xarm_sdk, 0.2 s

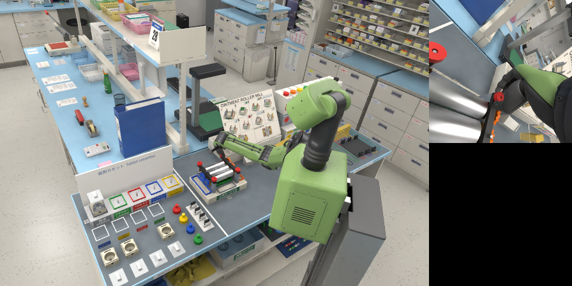R 476 -619 138, -27 -25 -93, 68 -74 0, 19, tips 15 29 124, 24 63 125, 6 64 124, -10 40 63. Base. Camera 117 713 1209, 24 -78 -58, -94 -33 5
arm.set_servo_cartesian([475.6, -619.4, 138.3, 179.8, 21.3, 42.5])
arm.set_gripper_position(169)
arm.move_thumb(14.6, 29.1, 123.9)
arm.move_index(24.2, 62.9, 125.4)
arm.move_middle(5.8, 63.6, 124.4)
arm.move_ring(-9.9, 40.0, 63.3)
base.move(0.0, 0.0, 0.0)

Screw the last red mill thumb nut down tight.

arm.set_servo_cartesian([475.6, -619.8, 139.0, 179.7, 21.4, 42.4])
arm.set_gripper_position(41)
arm.move_thumb(18.2, 59.5, 111.8)
arm.move_index(21.2, 46.6, 119.9)
arm.move_middle(5.6, 50.8, 118.6)
arm.move_ring(-9.9, 40.0, 61.3)
